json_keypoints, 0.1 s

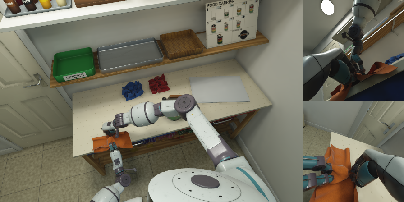R 693 282 821, 0 0 -100, 53 85 0, 0, tips 22 52 150, 30 71 154, 6 69 153. L 591 276 835, 91 15 -38, -37 -7 -93, 0, tips 20 -47 154, 27 -65 155, 6 -63 154. Base. Camera 58 113 2036, 56 -14 -81, -27 -96 -2
{"right": {"points": [693.7, 281.6, 940.6, 687.8, 273.2, 820.6, 698.4, 290.1, 820.6], "thumb": [21.5, 52.5, 150.3], "index": [29.7, 71.0, 153.8], "middle": [5.9, 69.3, 152.7]}, "left": {"points": [481.2, 258.2, 880.3, 587.2, 275.5, 825.9, 594.6, 276.8, 844.4], "thumb": [19.8, -46.9, 153.9], "index": [26.9, -65.2, 155.4], "middle": [6.1, -63.3, 154.1]}, "base": [0.0, 0.0, 0.000]}

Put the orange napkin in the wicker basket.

{"right": {"points": [695.3, 280.7, 950.0, 690.0, 273.1, 830.0, 700.6, 290.0, 830.1], "thumb": [24.5, 69.4, 143.3], "index": [29.6, 55.9, 147.8], "middle": [6.4, 65.1, 151.1]}, "left": {"points": [481.3, 257.9, 886.0, 586.7, 275.1, 830.3, 594.3, 276.5, 848.8], "thumb": [24.9, -76.5, 142.5], "index": [28.8, -43.4, 146.0], "middle": [6.6, -55.5, 150.0]}}
